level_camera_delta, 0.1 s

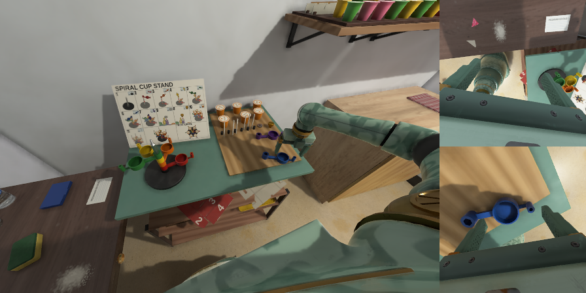R 313 512 422, -1 100 0, 99 1 -14, 99. L -472 230 72, 0 100 0, 11 0 99, 110. Base. Camera 577, 0 75 67, 100 0 0

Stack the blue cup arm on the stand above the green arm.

R500504500500501499500 L500500500500500500500 B500500500
